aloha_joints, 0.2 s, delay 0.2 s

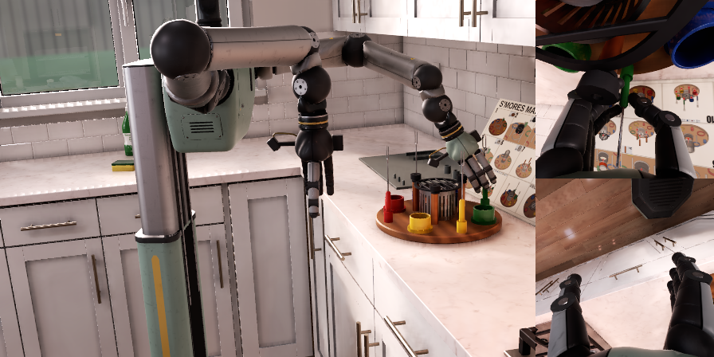R joints 157 74 -146 140 -85 17 59, 338 -359 192, 0 0 -100, 0 100 0, 126, tips 0 -75 145, 23 74 147, 0 74 147, -23 74 147. L joints 94 16 -109 73 -56 -15 63, 738 75 96, 50 -3 -87, -9 99 -9, 9, tips 0 13 145, 23 -10 145, 0 -13 147, -23 -10 145. Torso joints 824. Base. Camera 455 -1612 573, -16 95 -26, 99 15 -7
[1.649, 0.277, -1.898, 1.269, -0.986, -0.265, 1.101, 0.07, 0.000, 0.013, 0.145, 0.023, -0.010, 0.145, 0.000, -0.013, 0.147, -0.023, -0.010, 0.145, 2.734, 1.292, -2.550, 2.449, -1.477, 0.289, 1.028, 1.00, 0.000, -0.075, 0.145, 0.023, 0.074, 0.147, 0.000, 0.074, 0.147, -0.023, 0.074, 0.147, 0.824, 0.000, 0.000, 0.000]

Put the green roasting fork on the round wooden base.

[1.648, 0.277, -1.898, 1.269, -0.985, -0.265, 1.100, 0.09, 0.000, 0.015, 0.145, 0.023, -0.011, 0.145, 0.000, -0.015, 0.147, -0.023, -0.012, 0.145, 2.733, 1.292, -2.550, 2.449, -1.477, 0.289, 1.028, 1.00, 0.000, -0.075, 0.145, 0.023, 0.074, 0.147, 0.000, 0.074, 0.147, -0.023, 0.074, 0.147, 0.824, 0.000, 0.000, 0.000]
